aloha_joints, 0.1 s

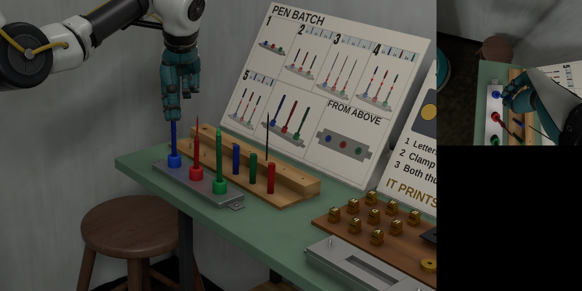R joints 26 19 80 31 -93 -44, 490 -343 122, -23 -21 -95, 70 64 -31, 1, tips 15 38 125, 24 53 126, 6 55 125, -10 41 60, -22 41 54. Torso joints 436. Base. Camera -444 -1088 579, 75 52 -40, 57 -82 0
[0.446, 0.335, 1.398, 0.547, -1.616, -0.764, 0.01, 0.015, 0.038, 0.125, 0.024, 0.053, 0.126, 0.006, 0.055, 0.125, -0.010, 0.041, 0.060, -0.022, 0.041, 0.054, 0.436, 0.000, 0.000, 0.000]

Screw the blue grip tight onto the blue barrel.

[0.382, 0.308, 1.473, 0.362, -1.534, -0.197, 0.00, 0.016, 0.045, 0.123, 0.023, 0.050, 0.125, 0.006, 0.053, 0.124, -0.010, 0.042, 0.059, -0.021, 0.041, 0.054, 0.436, 0.000, 0.000, 0.000]
